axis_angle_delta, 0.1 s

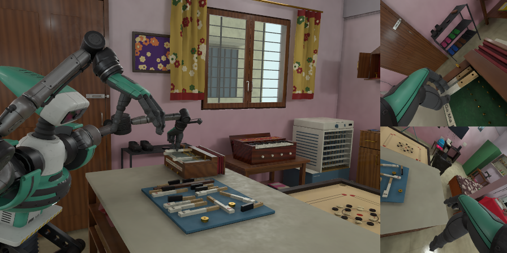R 482 -240 359, 0 0 -100, 100 0 0, 96, tips 15 -12 123, 21 106 124, 4 106 125, -13 107 122, -28 104 102. L 457 696 113, -9 -5 -99, 49 -87 0, 9, tips 16 -33 125, 24 -58 126, 6 -58 126, -10 -41 59, -22 -41 53. Base. Camera 677 -975 466, -8 99 -13, 100 9 2

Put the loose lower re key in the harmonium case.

right position: 0.0 0.0 0.0
left position: 0.0 0.1 -0.3; rotation: 0.46 0.15 0.87 0.2; gripper: 0.0; thumb: 0.1 -0.7 -0.2; index: -0.1 0.4 -0.1; middle: 0.0 0.3 -0.1; ring: 0.0 0.1 0.0; little: 0.0 0.0 0.0
base: 0.0 0.0 0.0
